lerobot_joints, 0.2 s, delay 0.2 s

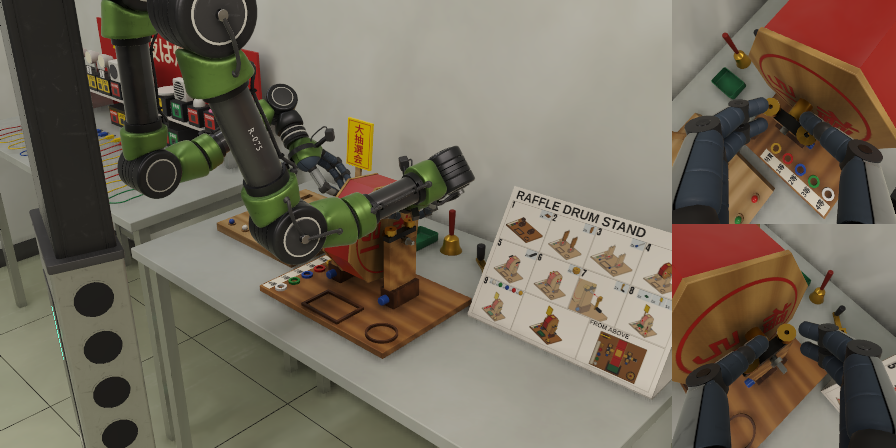R joints -7 11 88 53 -108 17, 552 5 237, 37 67 -64, 92 -34 19, 31, tips 0 -25 145, 12 23 147, -12 24 147. L joints 15 -8 115 49 -108 34, 485 185 244, 60 -29 -75, -60 -78 -18, 32, tips 0 25 145, 12 -24 147, -12 -24 147. Torso joints 795. Base. Camera -217 -1250 905, 39 82 -43, 90 -44 -3
{"right_j1.pos": -6.5, "right_j2.pos": 11.3, "right_j3.pos": 87.7, "right_j4.pos": 53.4, "right_j5.pos": -108.2, "right_j6.pos": 17.0, "right_grip.pos": 25, "right_thumb_x.pos": 0.0, "right_thumb_y.pos": -24.7, "right_thumb_z.pos": 145.4, "right_index_x.pos": 11.5, "right_index_y.pos": 23.2, "right_index_z.pos": 146.9, "right_middle_x.pos": -11.5, "right_middle_y.pos": 24.0, "right_middle_z.pos": 146.7, "left_j1.pos": 15.1, "left_j2.pos": -8.3, "left_j3.pos": 115.1, "left_j4.pos": 48.9, "left_j5.pos": -108.0, "left_j6.pos": 34.2, "left_grip.pos": 25, "left_thumb_x.pos": 0.0, "left_thumb_y.pos": 24.9, "left_thumb_z.pos": 145.3, "left_index_x.pos": 11.5, "left_index_y.pos": -23.9, "left_index_z.pos": 146.9, "left_middle_x.pos": -11.5, "left_middle_y.pos": -23.8, "left_middle_z.pos": 146.8, "t1.pos": 795.3, "forward.pos": 0.0, "left.pos": 0.0, "turn_left.pos": 0.0}

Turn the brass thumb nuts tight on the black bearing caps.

{"right_j1.pos": -7.3, "right_j2.pos": 11.5, "right_j3.pos": 89.0, "right_j4.pos": 38.0, "right_j5.pos": -107.2, "right_j6.pos": -19.9, "right_grip.pos": 25, "right_thumb_x.pos": 0.0, "right_thumb_y.pos": -24.7, "right_thumb_z.pos": 145.3, "right_index_x.pos": 11.5, "right_index_y.pos": 23.4, "right_index_z.pos": 146.5, "right_middle_x.pos": -11.5, "right_middle_y.pos": 23.4, "right_middle_z.pos": 146.6, "left_j1.pos": 13.4, "left_j2.pos": -8.3, "left_j3.pos": 115.9, "left_j4.pos": 32.1, "left_j5.pos": -108.4, "left_j6.pos": -1.8, "left_grip.pos": 25, "left_thumb_x.pos": 0.0, "left_thumb_y.pos": 24.5, "left_thumb_z.pos": 145.2, "left_index_x.pos": 11.5, "left_index_y.pos": -23.4, "left_index_z.pos": 146.8, "left_middle_x.pos": -11.5, "left_middle_y.pos": -23.9, "left_middle_z.pos": 146.8, "t1.pos": 795.3, "forward.pos": 0.0, "left.pos": 0.0, "turn_left.pos": 0.0}
